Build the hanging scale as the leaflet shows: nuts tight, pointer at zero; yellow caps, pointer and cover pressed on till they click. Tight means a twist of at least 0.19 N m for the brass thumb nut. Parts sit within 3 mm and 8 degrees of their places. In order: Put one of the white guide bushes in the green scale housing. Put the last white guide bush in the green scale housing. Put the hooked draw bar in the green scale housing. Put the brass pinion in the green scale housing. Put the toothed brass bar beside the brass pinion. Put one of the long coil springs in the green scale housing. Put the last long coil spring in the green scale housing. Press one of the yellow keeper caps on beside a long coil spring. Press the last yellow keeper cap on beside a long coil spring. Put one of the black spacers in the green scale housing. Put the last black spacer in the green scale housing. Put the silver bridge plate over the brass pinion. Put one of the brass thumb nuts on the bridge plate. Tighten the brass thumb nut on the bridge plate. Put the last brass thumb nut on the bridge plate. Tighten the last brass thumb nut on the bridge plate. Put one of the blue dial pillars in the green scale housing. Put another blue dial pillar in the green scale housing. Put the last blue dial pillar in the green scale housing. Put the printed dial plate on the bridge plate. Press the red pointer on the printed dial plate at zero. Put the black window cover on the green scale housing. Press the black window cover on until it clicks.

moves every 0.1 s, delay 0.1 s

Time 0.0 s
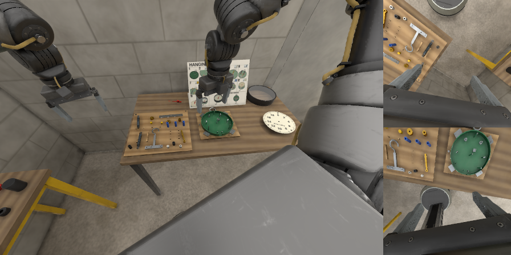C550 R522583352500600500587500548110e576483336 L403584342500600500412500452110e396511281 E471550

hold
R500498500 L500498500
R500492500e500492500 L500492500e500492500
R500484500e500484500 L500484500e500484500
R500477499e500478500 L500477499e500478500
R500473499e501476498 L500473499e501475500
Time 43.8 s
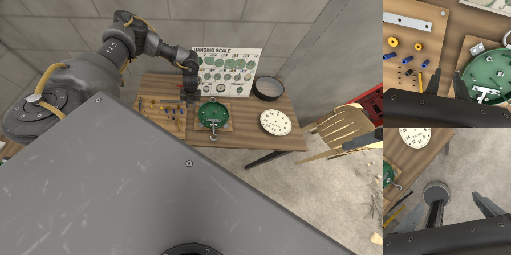C563 R616580273500600500582500443110e626480217 L498662375500600500600500494028e447558374 E534563

L458513517
L472520512
L487519505
L496513502500500500500
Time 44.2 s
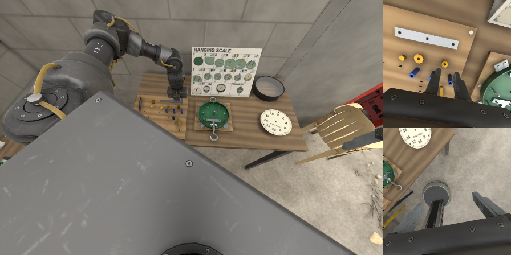C563 R616579273500600500582500443110e626480217 L481666382500600500600500494028e435558372 E534563

L500509500
L501507500
hold
hold
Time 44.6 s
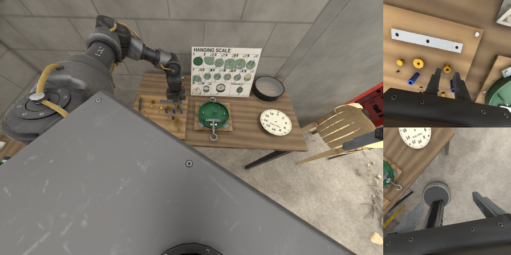C563 R616580273500600500582500443110e626480217 L479670383500600500600500494028e434561372 E534563

hold
hold
L500505501
L500510503
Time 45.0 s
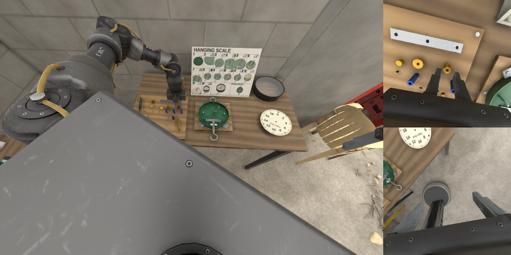C563 R616580273500600500582500443110e626480217 L480671383500600500600500494028e434561372 E534563

L499513502
L500511501
L500507500
hold
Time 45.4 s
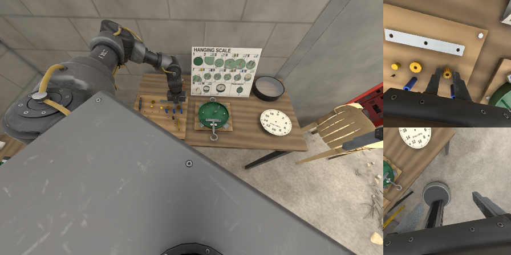C563 R616580273500600500582500443110e626480217 L479675384500600500600500494028e436564371 E534563

hold
L500500499500500500472
L500500500
hold
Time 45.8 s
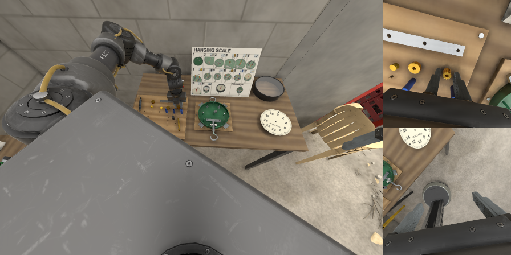C563 R616580273500600500582500443110e626480217 L479676384500600500600500494021e436565371 E534563

hold
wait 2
L500494500
L500487500
L501476500
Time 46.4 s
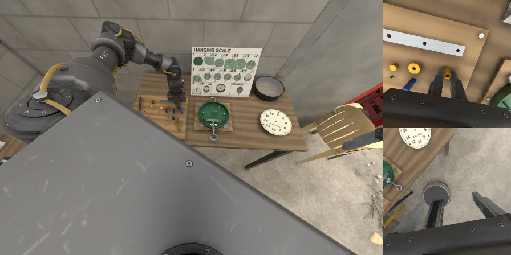C563 R616580273500600500582500443110e626480217 L479675384500600500600500494017e436564371 E534563

L504469498
L516465495
L530467491
L544477488e534487506
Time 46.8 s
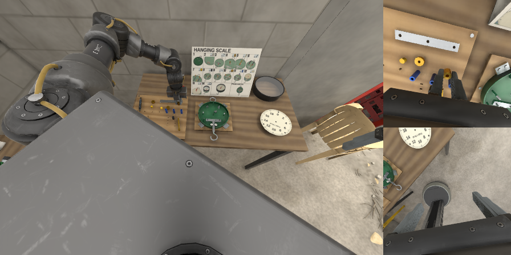C563 R616580273500600500582500443110e626480217 L482664383500600500600500494017e434558372 E534563

L551489487
L555497486
L555498485
L554498484
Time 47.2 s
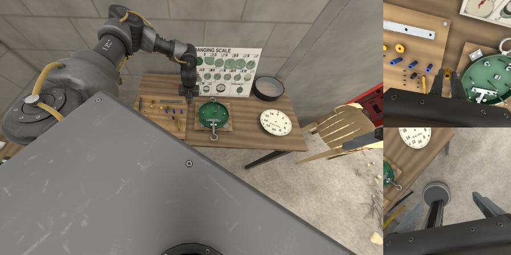C563 R616580273500600500582500443110e626480217 L501658378500600500600500494017e450556374 E534563

L553497485
L553498485
L553499486
L545503487e545503487
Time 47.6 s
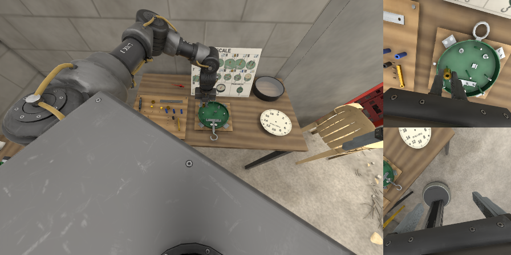C563 R616580273500600500582500443110e626480217 L523657372500600500600500494017e470558371 E534563

L534507490
L518509495
L506508498
hold
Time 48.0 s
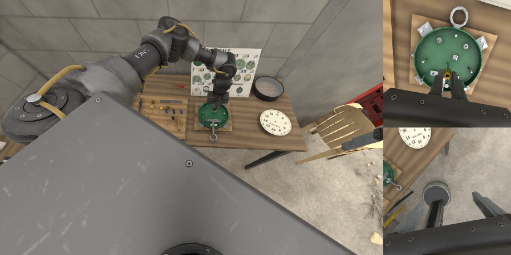C563 R616580273500600500582500443110e625480217 L537660368499600500600501494017e484560367 E534563

L499501501
hold
hold
hold
